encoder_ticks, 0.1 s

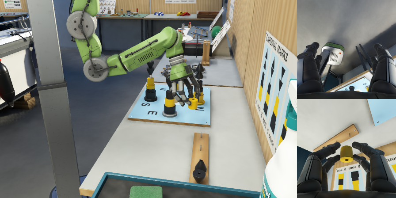R joints 18 -23 24 115 118 123 92, 370 -377 166, 15 -40 -90, 93 36 0, 26, tips 19 -21 147, 18 21 146, -18 23 147, -18 -23 147. L joints 81 -11 77 49 116 153 -132, 146 622 257, 0 0 -100, 97 23 0, 126, tips 18 74 147, 18 -74 147, -18 -74 147, -18 74 147. Torso joints 807. Base. Camera -148 -1217 598, 35 85 -40, 92 -38 -1
2249,1789,2316,3362,3385,3449,3096,26,19,-21,147,18,21,146,-18,23,147,-18,-23,147,2973,1923,2926,2601,3364,3790,542,126,18,74,147,18,-74,147,-18,-74,147,-18,74,147,807,0,0,2048

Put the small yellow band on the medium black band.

2168,1795,2369,3357,3336,3532,3024,27,19,-21,147,18,21,146,-18,8,142,-18,-7,142,2974,1924,2926,2601,3364,3790,541,126,18,74,147,18,-74,147,-18,-74,147,-18,74,147,807,0,0,2048
